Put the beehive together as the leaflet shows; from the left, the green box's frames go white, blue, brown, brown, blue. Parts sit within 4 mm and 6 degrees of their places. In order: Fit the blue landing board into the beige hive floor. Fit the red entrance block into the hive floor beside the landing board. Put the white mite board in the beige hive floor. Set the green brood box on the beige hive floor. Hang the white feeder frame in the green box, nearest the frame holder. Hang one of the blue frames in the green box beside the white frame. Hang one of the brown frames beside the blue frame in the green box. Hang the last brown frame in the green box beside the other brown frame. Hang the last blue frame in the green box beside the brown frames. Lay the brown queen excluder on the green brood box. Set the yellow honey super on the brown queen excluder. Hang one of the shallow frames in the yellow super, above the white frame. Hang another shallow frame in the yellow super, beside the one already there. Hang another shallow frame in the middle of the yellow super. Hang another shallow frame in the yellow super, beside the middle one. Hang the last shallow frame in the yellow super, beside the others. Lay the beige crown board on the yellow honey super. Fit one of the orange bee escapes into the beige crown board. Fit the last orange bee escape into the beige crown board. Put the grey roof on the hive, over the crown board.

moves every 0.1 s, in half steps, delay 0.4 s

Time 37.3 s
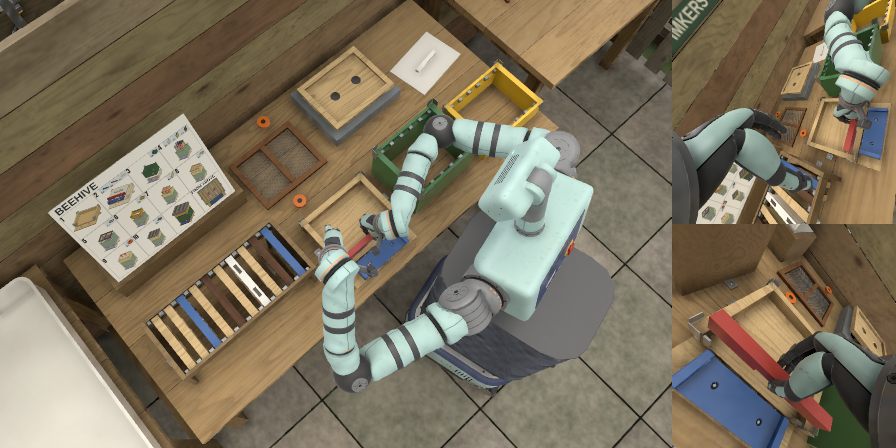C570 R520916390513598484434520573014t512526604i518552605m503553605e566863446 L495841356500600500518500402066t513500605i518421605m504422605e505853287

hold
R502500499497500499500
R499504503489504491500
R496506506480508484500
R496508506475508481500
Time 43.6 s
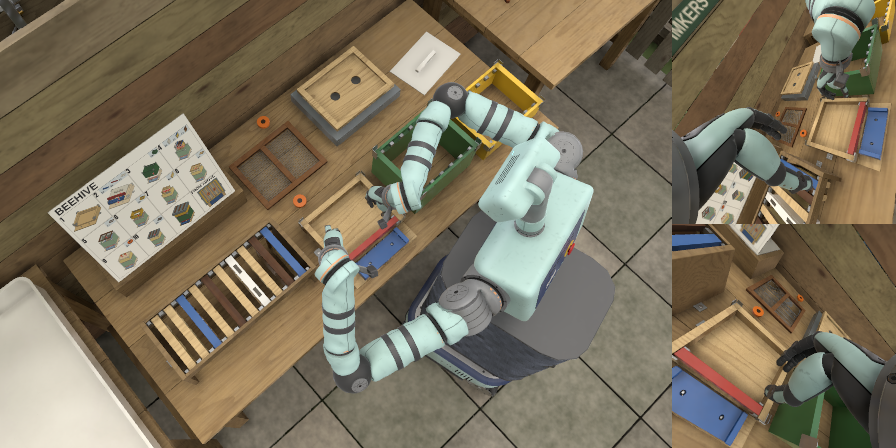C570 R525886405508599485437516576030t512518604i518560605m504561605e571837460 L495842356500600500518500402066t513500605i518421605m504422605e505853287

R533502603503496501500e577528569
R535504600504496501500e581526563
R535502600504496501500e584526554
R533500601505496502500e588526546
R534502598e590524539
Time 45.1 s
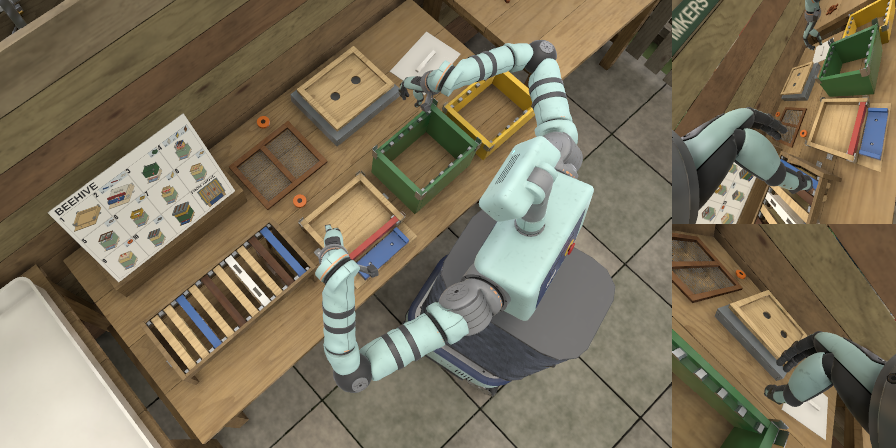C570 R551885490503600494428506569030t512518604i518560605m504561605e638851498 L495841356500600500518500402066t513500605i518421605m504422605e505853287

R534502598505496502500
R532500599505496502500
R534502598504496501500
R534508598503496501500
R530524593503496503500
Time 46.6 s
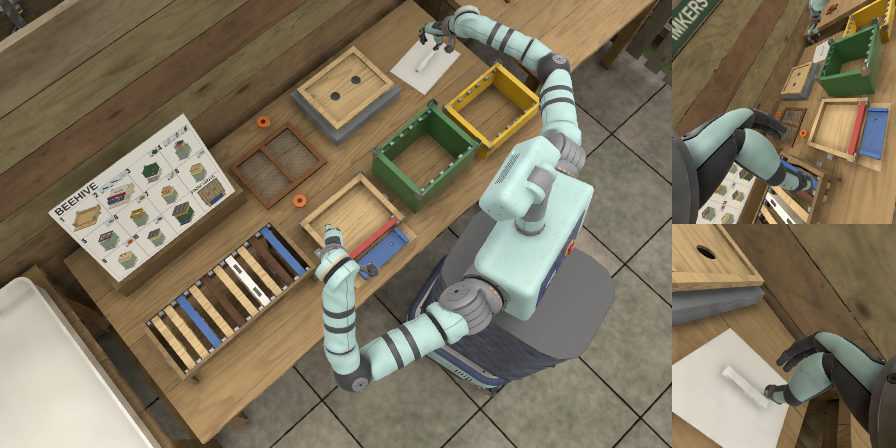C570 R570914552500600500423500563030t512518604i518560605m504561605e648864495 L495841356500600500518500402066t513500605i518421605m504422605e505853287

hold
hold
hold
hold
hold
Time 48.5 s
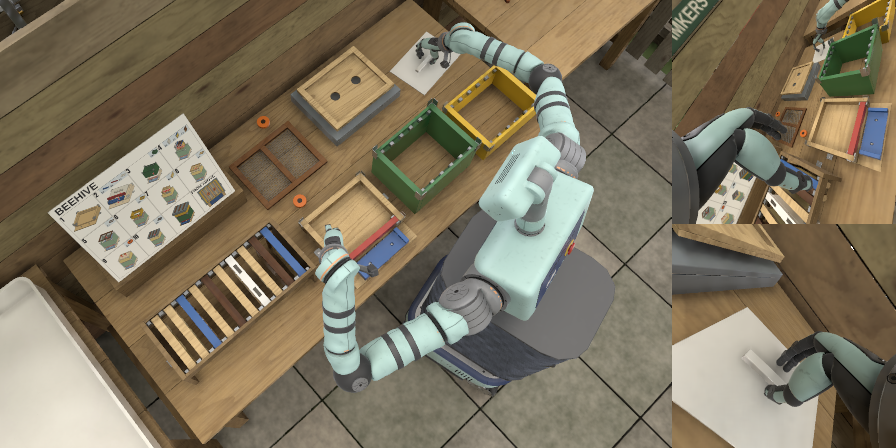C570 R570932552500600500422500563030t512518604i518560605m504561605e645875493 L495841356500600500518500402066t513500605i518421605m504422605e505853287

hold
Rt500504500i500496500m500496500
hold
Rt500504500i500496500
Rt500503500i500496500m500496500
Rt500503500i500496500m500496500
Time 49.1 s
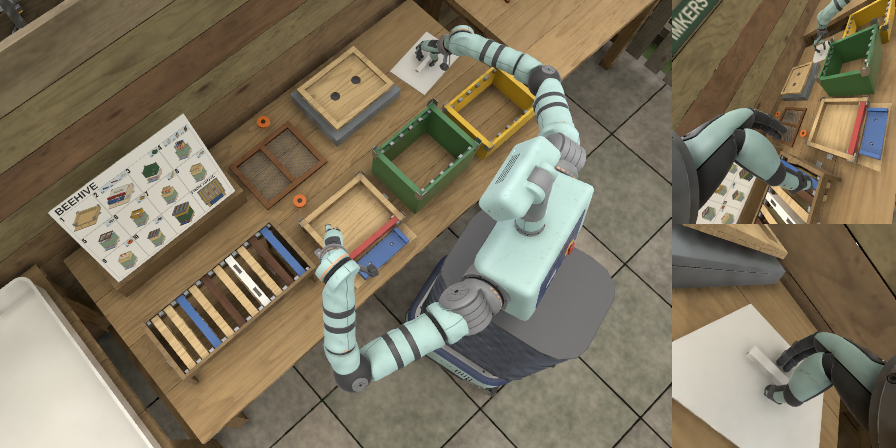C570 R570933552500600500422500563029t512519604i518560605m504560605e645875493 L495841356500600500518500402066t513500605i518421605m504422605e505853287

Rt500503500i500496500
Rt500503500i500495500m500496500
Rt500503500i500495500m500496500
Rt500503500i500499500m500496500
Rt500503500i500501500m500496500
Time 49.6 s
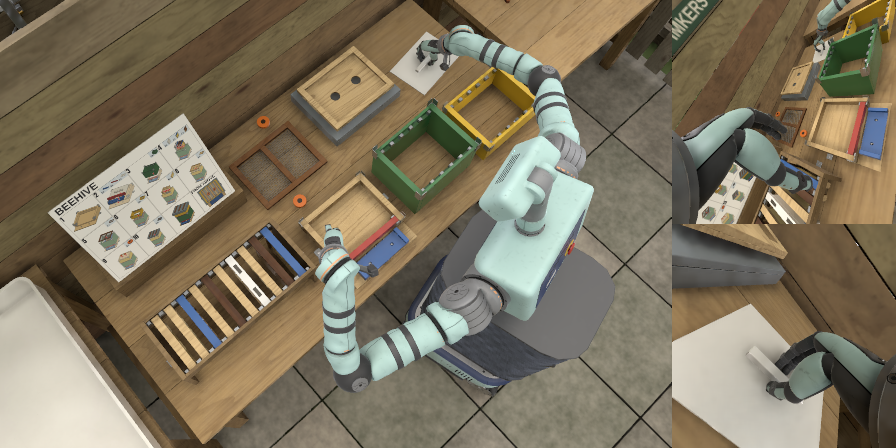C570 R570933552500600500422500563017t513524604i518553605m504554605e645875493 L495841356500600500518500402066t513500605i518421605m504422605e505853287

Rt500499500m500496500
Rt500505499i500495499m500499500
Rt501511496i499491497m500498498
Rt502517494i499488496m500497497
R500488500i499490497m500496498
R500468500i500490496m500495498
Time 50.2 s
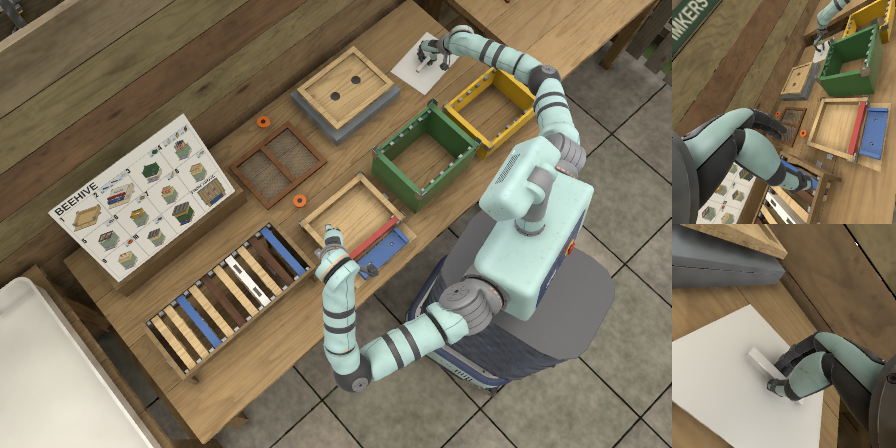C570 R570933552500600500422500563013t513525605i518551605m504549606e645875493 L495841356500600500518500402066t513500605i518421605m504422605e505853287

R502440499t501514495
R501414497i499489496
R501398497
R501392497
R500390494
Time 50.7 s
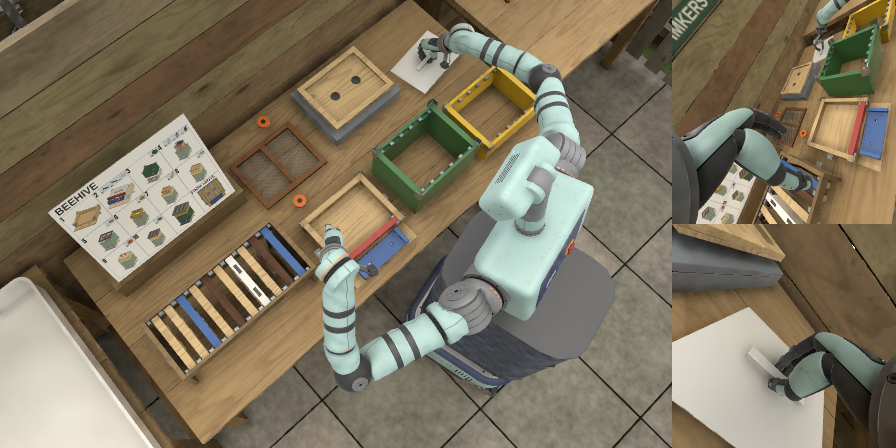C570 R570928552500600500422500563009t513528604i518549605m504550605e646872494 L495841356500600500518500402066t513500605i518421605m504422605e505853287

R497392486
R490400470500502500500
R477414446
R468436426500502500500
R461462412
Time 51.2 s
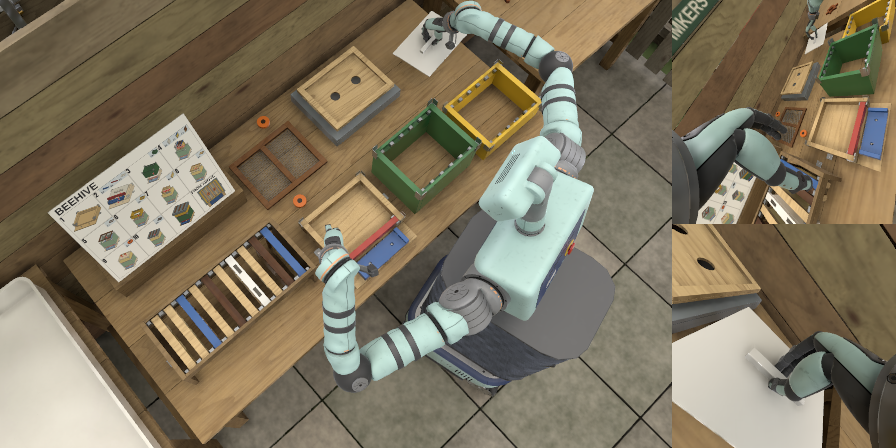C570 R569900551500600500422500563009t512528604i517549605m504550605e649858496 L495841356500600500518500402066t513500605i518421605m504422605e505853287

R458482402498502501500
R457494400498504501500
R457498399
R457498399500502500500
R456500397498502501500
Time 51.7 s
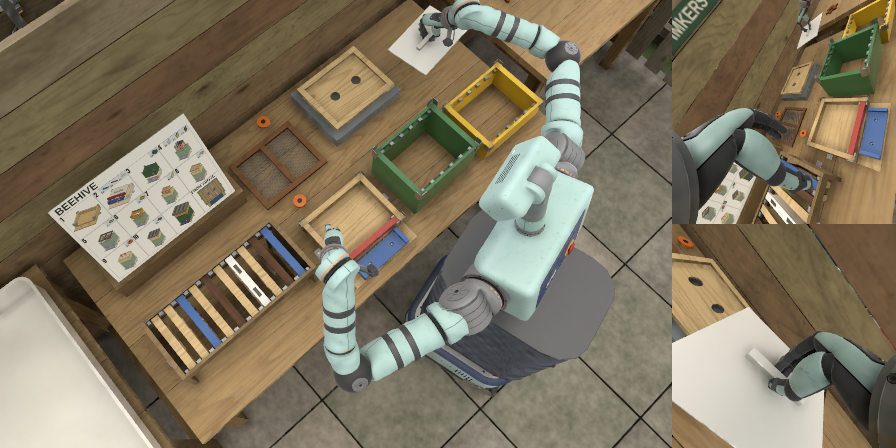C570 R563882535500600501423499564009t512528604i517549605m504550605e650851496 L495841356500600500518500402066t513500605i518421605m504422605e505853287

R457500399498502501500
R457500400498504501500
R457500400
R457500399500502500500
R457498399500504500500
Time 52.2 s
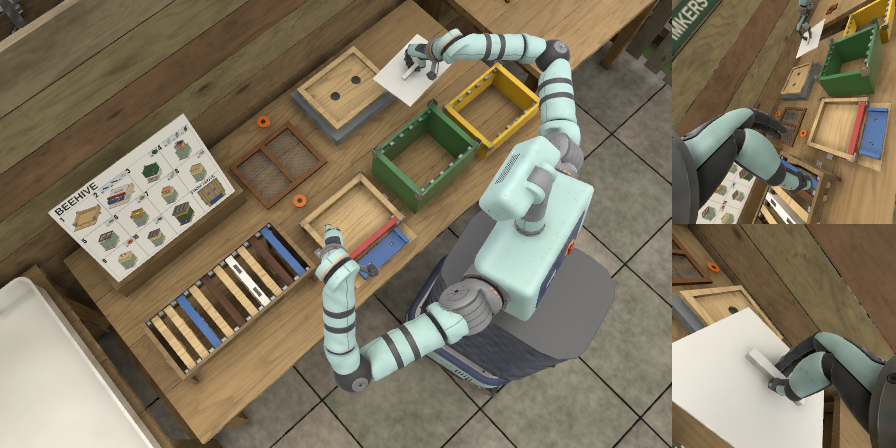C570 R549882505500600500425499567009t512528604i517549605m504550605e638852497 L495841356500600500518500402066t513500605i518421605m504422605e505853287

R457498399
R457500400498502501500
R457500400498502501500
R459498400498504501500
R459498400e410486455
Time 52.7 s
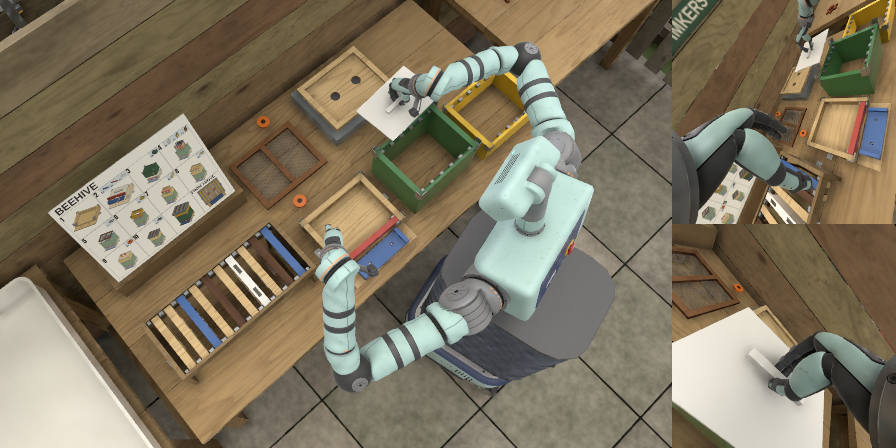C570 R537881477500600501428499569009t512528604i517549605m504550605e616852495 L495841356500600500518500402066t513500605i518421605m504422605e505853287

R459498400500502500500e412486446
R457498400500504500500e415482438
R457498400
R459502400498502501500
R460504402498502501500
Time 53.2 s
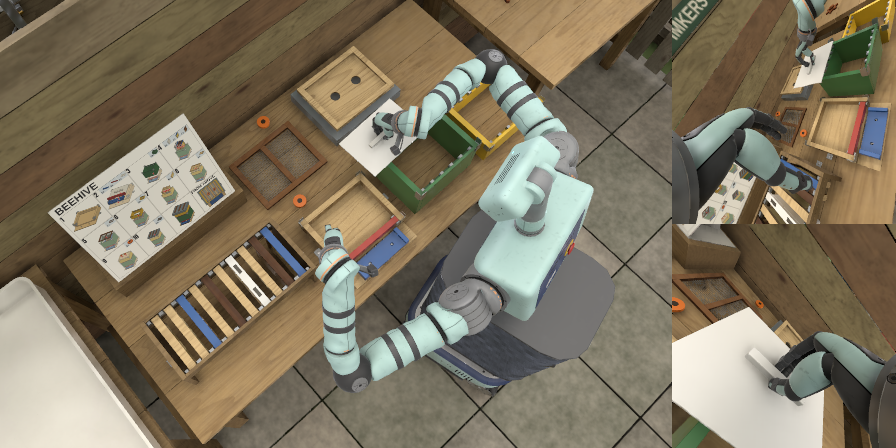C570 R525882449500600500430500571009t512528604i517549605m504550605e591847483 L495842356500600500518500402066t513500605i518421605m504422605e505853287

R461516406499502503500e440504419
R463538411499502503500e449526420
R471564429e462544433
R481586451498502501500e477562453
R489598474
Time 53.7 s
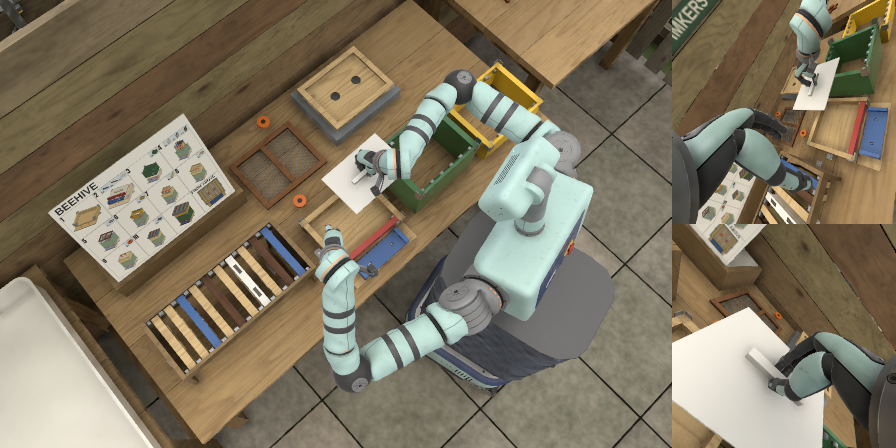C570 R512883421500600500432500573009t512528604i517549605m504550605e572843462 L495841356500600500518500402066t513500605i518421605m504422605e505853287

R497600491499500503500
R502586499
R503562501
R503536503
R503518503
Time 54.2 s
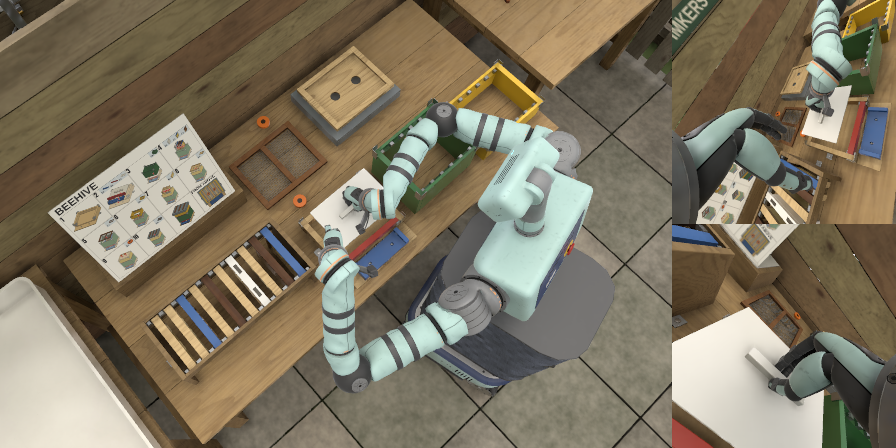C570 R506904406501600500433500575009t512528604i517549605m504550605e566858449 L494842356500600500518500402066t513500605i518421605m504422605e505853287

R503506501
hold
Rt501513496
hold
hold
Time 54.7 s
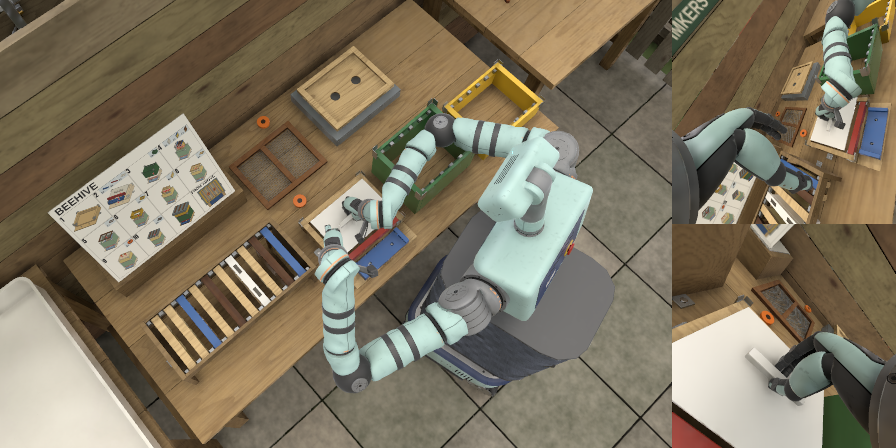C570 R506916406500600500433500574009t512528604i517549605m504550605e567865448 L495841356500600500518500402066t513500605i518421605m504422605e505853287

hold
hold
R503500501
hold
hold
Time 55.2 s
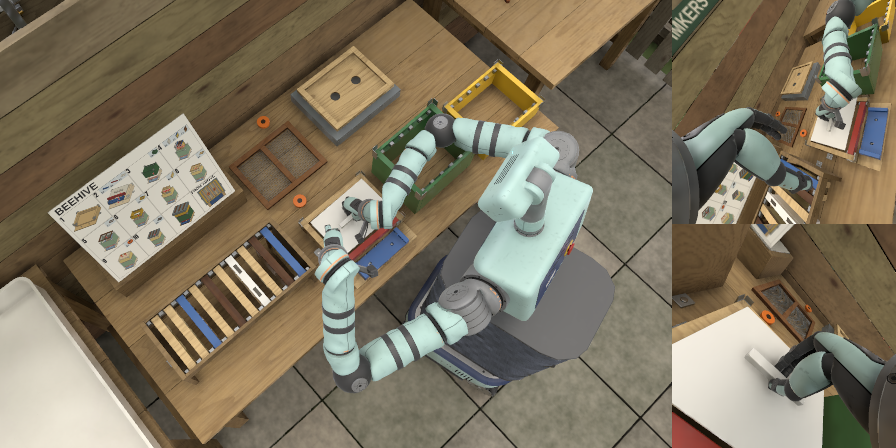C570 R506916406500600500433500574010t512527604i517549605m504549605e567865448 L495841356500600500518500402066t513500605i518421605m504422605e505853287

R504498501
hold
R503500501
R499508503499502504500
R497516503498502507500
R499520503
R501522502501500502500
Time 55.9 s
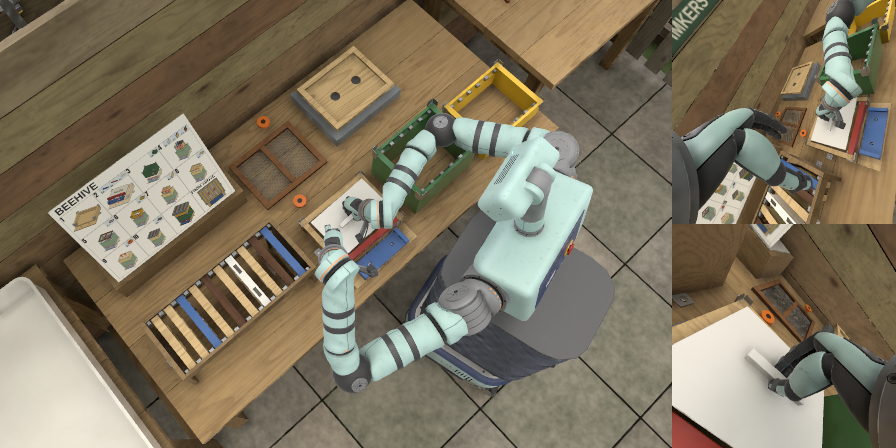C570 R506916406500600500433500574010t512527604i517548605m504549605e567865449 L495841356500600500518500402066t513500605i518421605m504422605e505853287

R503522501501500502500
R502522499
R502520499
R503520501
R503520501
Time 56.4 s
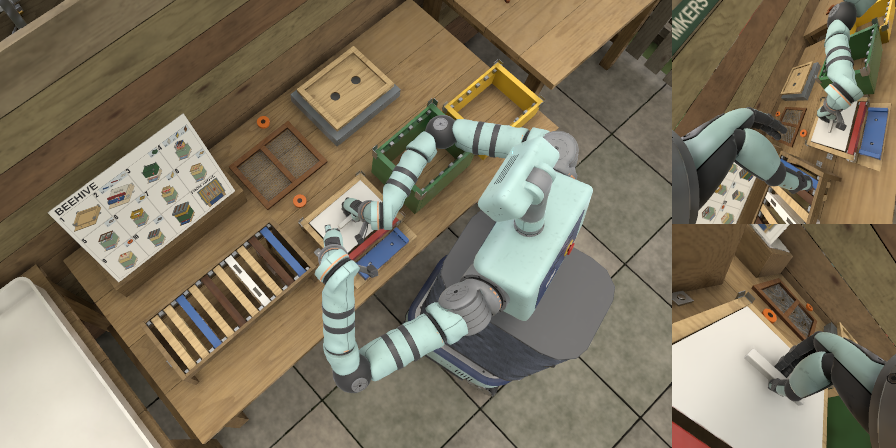C570 R505922407496600500434498575010t512527604i517548605m504549605e568869448 L495841356500600500518500402066t513500605i518421605m504422605e505853287

R503516501
R502508499
R502504499
hold
hold
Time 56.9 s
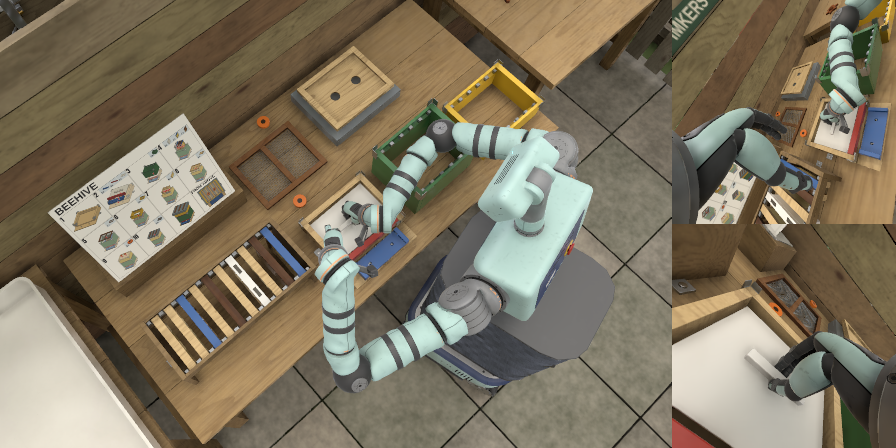C570 R505927407496600499434498575010t512527604i517548605m504549605e569872447 L495841356500600500518500402066t513500605i518421605m504422605e505853287

Rt501511497i500492497m500497499 Lt500497500i500503500m500503500
Rt500504499i500497499m500499500 Lt500492500i500508500m500508500
Rt500499500i500501500m500501500 Lt500488500i500512500m500512500
Rt500499500m500501500 Lt500488500i500511500m500511500
Rt500498500i500502500m500502500 Lt500496500i500502500m500501500
Rt500498500i500502500m500503500 Li500501500m500502500
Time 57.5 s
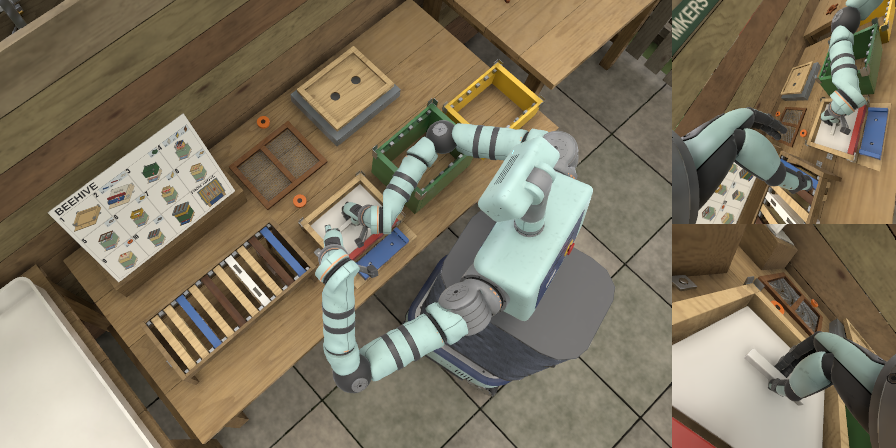C570 R505928407496600499434498575010t512527604i517548605m503549605e569872447 L495841356500600500518500402063t513499605i518423605m504423605e505853287

Rt500494500i500508500m500506500 Lt500501500i500501500
Rt501494500i500509500m500507500 Lt500494499i500506499m500505499
Rm500506500 Lt500498500i500502500m500502500
Ri501503500 Lt500497500i500502500m500502500
Lt500500501i500499500m500499500
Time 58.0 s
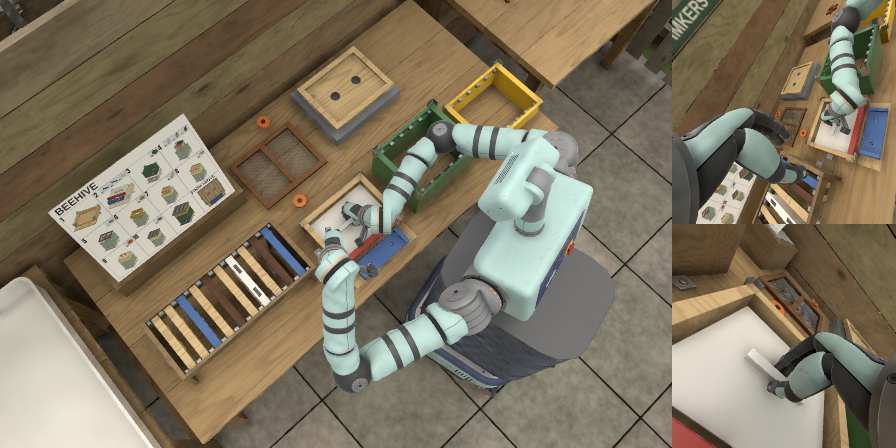C570 R505928407496600499434498575016t512524604i517551605m503552605e569872447 L495841356500600500518500402044t513489605i518433605m504433606e505853287

Rt500501500
R503498501
R503482501 Lt500500499
R502462499
R502444499
R503428501t500499500
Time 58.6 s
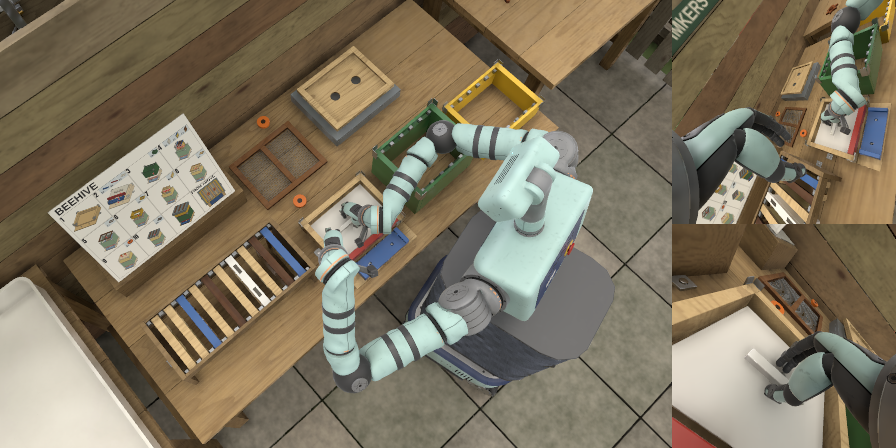C570 R505928407496600499434498575028t512519604i518559605m503559605e569872447 L495841356500600500518500402038t513486605i518436605m504435605e505853287

R503412501
R505402502
R515402512500492500500
R526410527500484500500
R540434541502476499500
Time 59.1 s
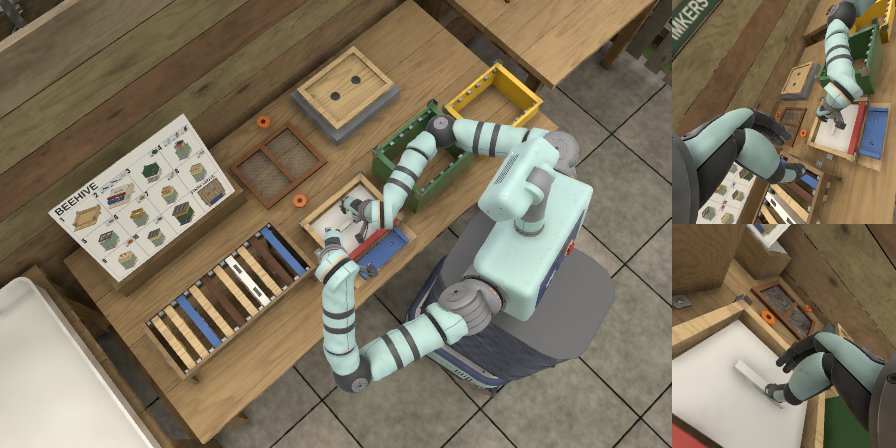C570 R505914407496600499434498575028t512519604i518559605m503559605e567863450 L495841356500600500518500402038t513486604i518435605m504435605e505853287

R550460553501468497500 L506500504
R554480558501466497500 L513508514500506500500
R556494559502466499500 L524520528500512500500
R556500559501464497500 L539532546500518500500
R554502560501464497500 L551540561500526500500e478536554
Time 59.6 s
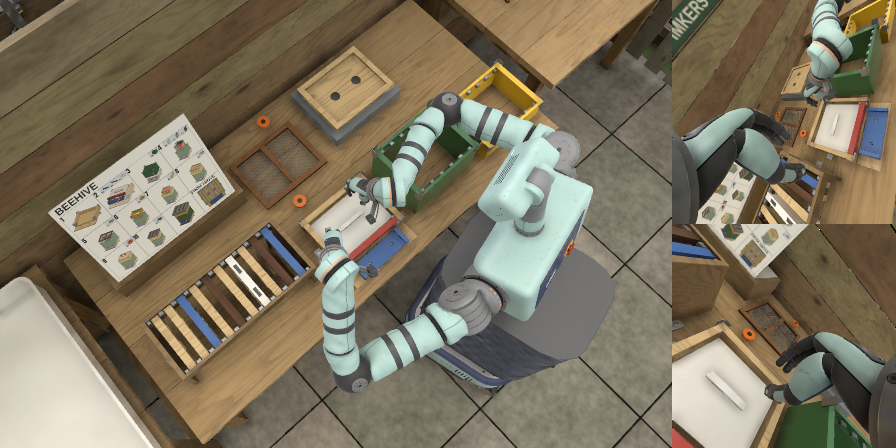C570 R512891414496600499423497564028t512519604i518559605m503559605e574852465 L495842356500600500518500402038t513486604i518435605m504435605e505853287

R554502558499466498500 L555546568500528500500e479544567
R556502557499466498500 L558550569500530500500e482544572
R556502557502466499500 L558548571500530500500e486546577
R556502557502464499500e598522538 L558550571500530500500e492548581
R553500556501464497500 L558548571502530499500e499548583
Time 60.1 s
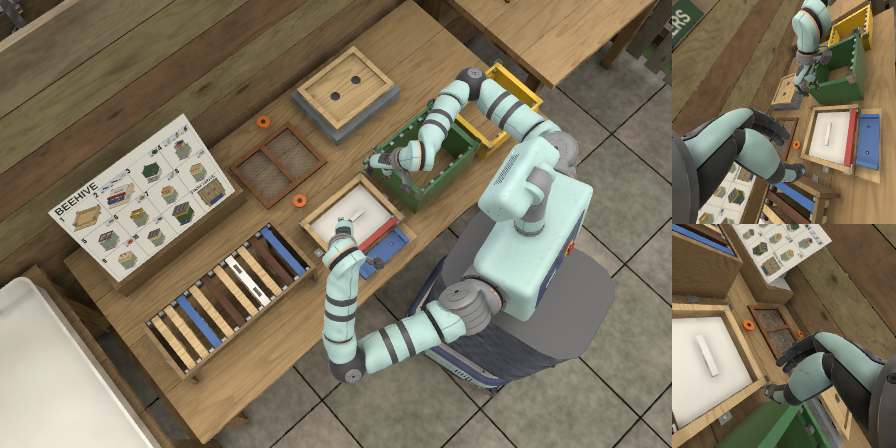C570 R526889430497600499406497535028t512519604i518559605m503559605e595859485 L504850368500600500501500400038t513486604i518435605m504435605e501861298

R553500556501466497500 L558548569502530499500e505550583
R553500556502466499500 L556548570500530500500e514548584
R553502556502464499500 L558550569500530500500e523550585
R553502556501464497500 L558550569502530499500e529550583
R553502556501466497500 L556550570502528499500e534548581
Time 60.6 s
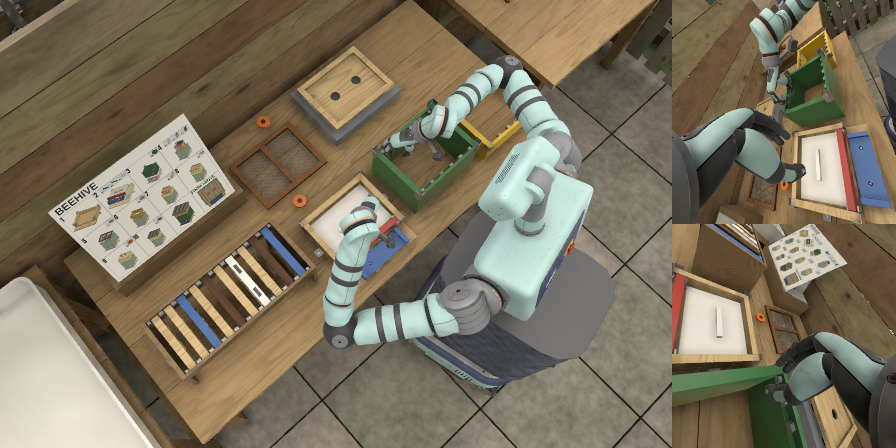C570 R541889446498600499400498502028t512519604i518559605m503559605e622863495 L519863388500600500472500404038t513486604i518435605m504435605e499873320

R553500556502466499500 L556548570500528500500e543546581
R555500555502464499500 L558548569500530500500
R555500555501464497500 L554546566502528499500
R553500556501466497500 L549542561502526499500e554534560
R550500553502466499500 L537534546502520499500
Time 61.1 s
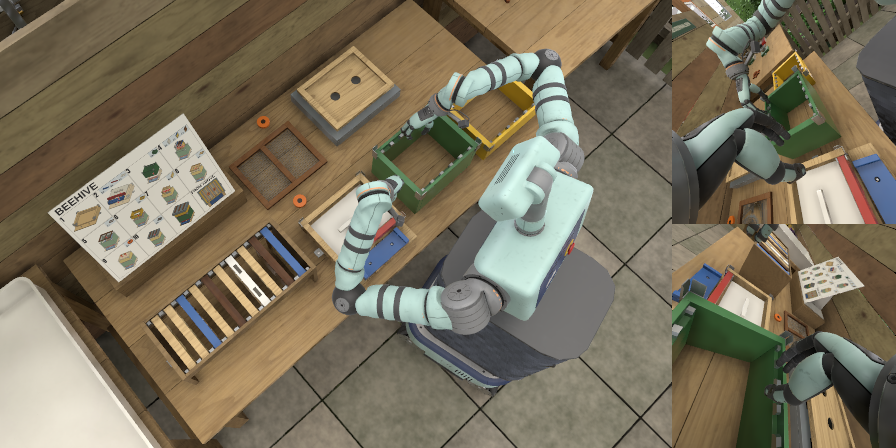C570 R556889462499600499405499469028t512519604i518559605m503559605e647859496 L535877408500600499446499416038t513486604i518435605m504435605e507886344

R545500546502468499500 L525524529503512501500
R534500533502476499500 L513512513503506501500
R522500522502484499500
R512500511501492497500 L499500498500500500500
R507502502
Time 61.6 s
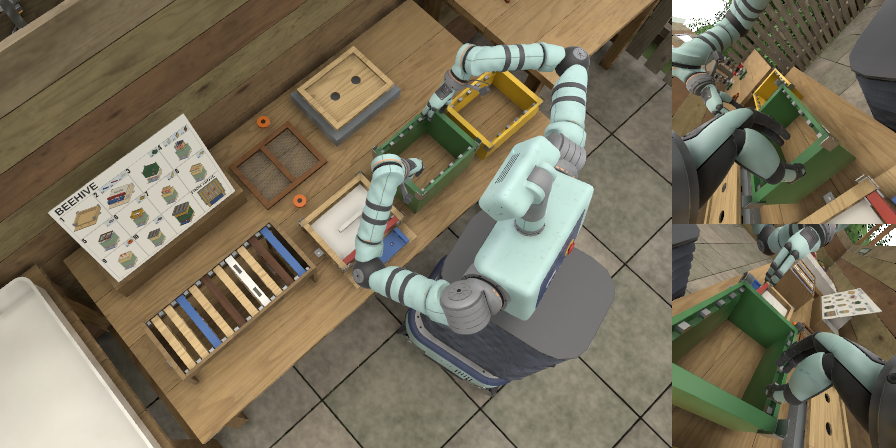C570 R570889478499600499420499440028t512519604i518559605m503559605e660854494 L548889425500600499428500431038t513486604i518435605m504435605e519893358

hold
R502500499
hold
hold
hold
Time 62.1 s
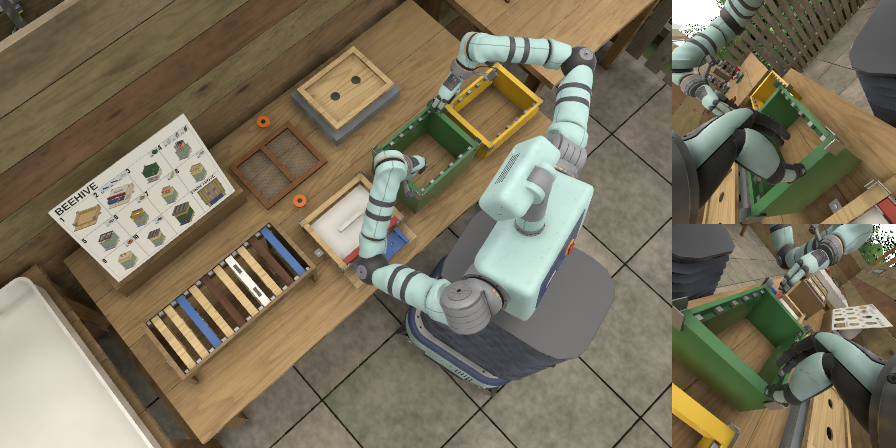C570 R574889482500600500427500432028t512519604i518559605m503559605e661854494 L549889426500600500426500432038t513486604i518435605m504435605e520893359

hold
R501500496 L499500496
R498500494
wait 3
R503514497t500495500i500505500m500505500 L501514496
R503532497500498500500 L501532496
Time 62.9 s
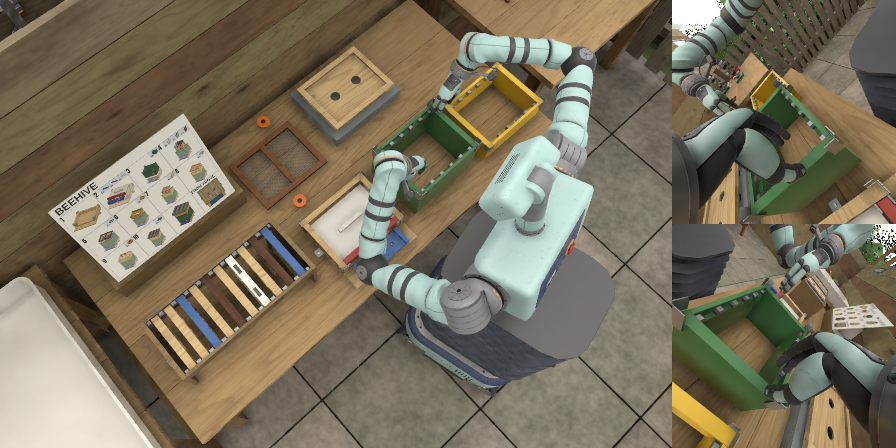C570 R574889482500600500426500432028t512519604i518559605m503559605e661854494 L548889426500600500427500432038t513486604i518435605m504435605e520893359

R501546496 L501546497e512530481
R501554496i500502500m500502500 L499554498e514530478
R501552497 L499552496
R501544497 L501544497
R501532497 L501532497
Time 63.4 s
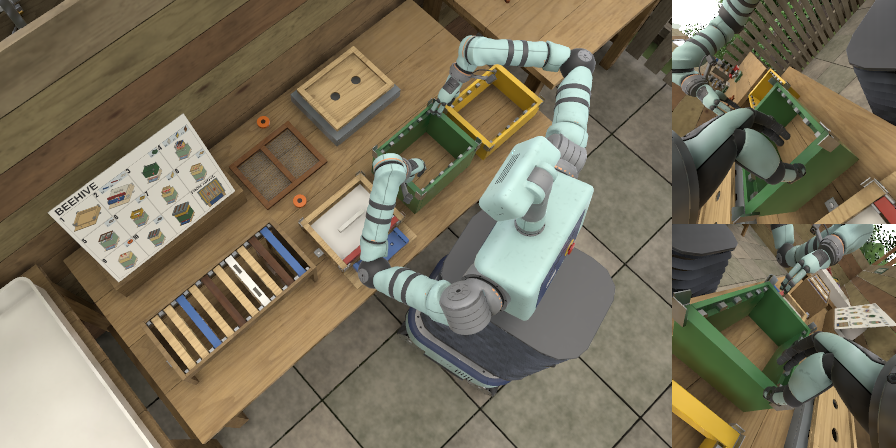C570 R574895482500600500427500432037t512515604i518564605m503564605e661857493 L548896425500600500427500432038t513486604i518435605m504435605e522898356

R501522497 L501520497e505510490
R501512497 L501512497e495500491
R501506497 L499506498e491496493
Le494496496
hold
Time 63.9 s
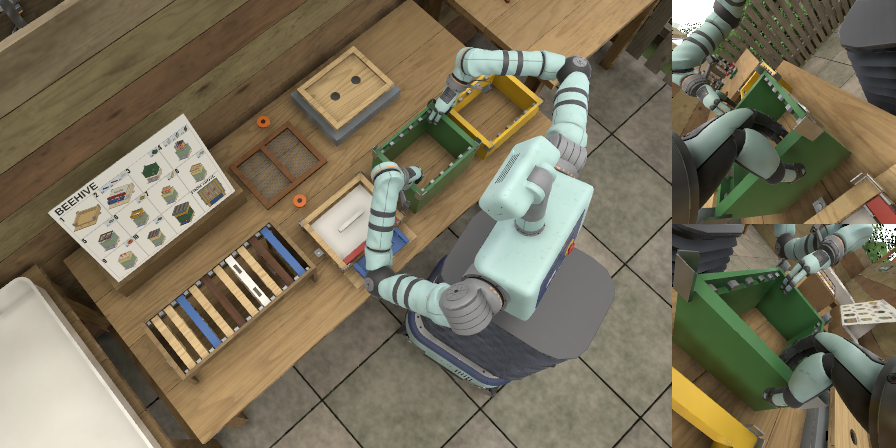C570 R574906482500600500427500432038t512514604i518564605m503565605e661863493 L548906425500600500427500432038t513486604i518435605m504435605e526903353

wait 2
Rt500505500i500495500m500495500 Lt500496500i500504500m500505500
hold
Rt500505500i500495500 Lt500496500i500504500m500505500
Rt500504500i500494500m500495500 Lt500496500i500504500m500505500
Rt500504500i500495500 Li500504500m500505500
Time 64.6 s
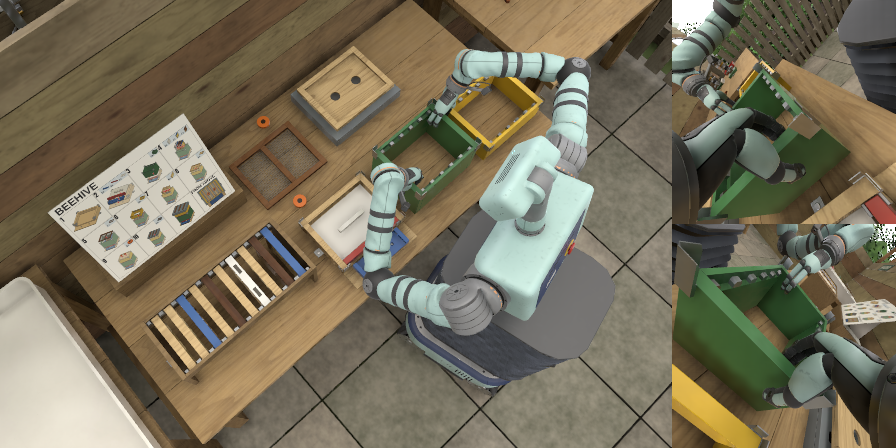C570 R574907482500600500427500432038t512514604i518564605m503565605e661864492 L548907425500600500427500432038t513486604i518435605m504435605e524903351

Ri500494500m500495500 Lt500497500i500504500m500505500
Rt500504500i500494500m500495500 Lt500497500i500504500m500505500
Rt500504500i500494500m500495500 Lt500497500i500504500m500505500
Rt500504500i500499500m500495500 Lt500497500i500504500m499500500
Rt500504500m501500500 Lt499497500i500504500m500499499
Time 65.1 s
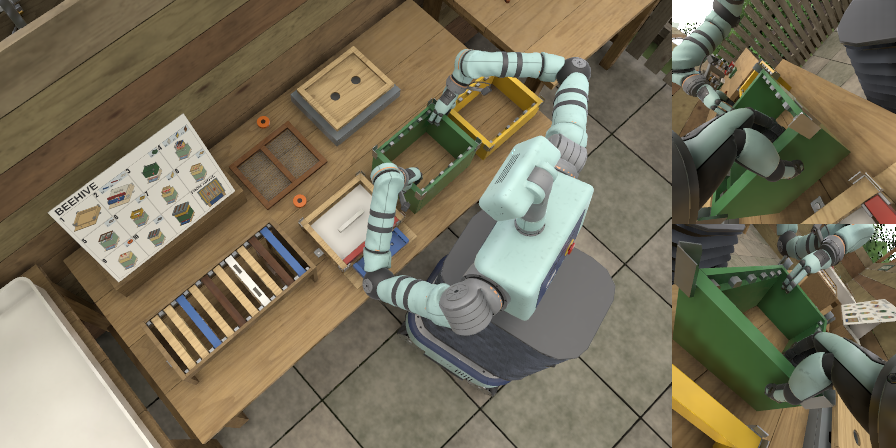C570 R574907482500600500427500432023t512521604i518556605m503557605e661864492 L548907425500600500427500432025t513480604i518442605m504443605e524903351

Rt500502499i499495498m500499499 Lt499496500i500499500
Rt501509497i499489497m500496498
Rt502516494i499485495m500493497 Lt500496500
Rt502519493i499484494m500492497 Lt500496500m500499500
hold
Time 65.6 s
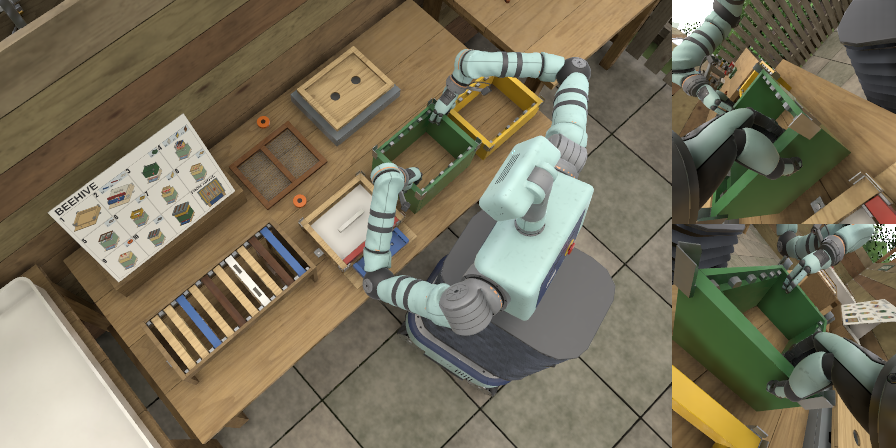C570 R574907482500600500427500432016t513525605i518553606m504553606e661864492 L548907425500600500427500432018t513476604i518446605m503445605e524903351

Rm500494498 Lt501495499i500504499m500502500
Rt502518494 Lt501488496i499509498m500505499
Lt502482493i499513496m500507498
R502488499 L502490499t502482493
R502472499e499492503 L502472499t502481493i500513496m500506498
R499446498 L501448497
R497418497 L499420496m500507498
R479416501500496500500 L488416496501496497500e462440517
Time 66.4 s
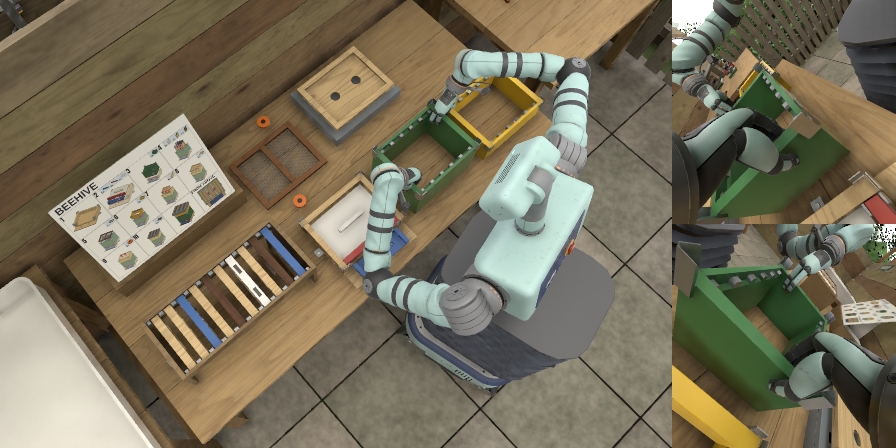C570 R574907481500600500427500432013t513526604i517551606m503552605e661864492 L548907425500600500427500432013t513472604i518446605m504445605e524903351

R448432507500490500500 L470432498501488497500e470454506
R422454512500484500500 L451456500500484500500
R407474511501482502500 L442476499500482500500
R404486510501482502500 L442486499500482500500
R410488508501484502500 L447490499500484500500
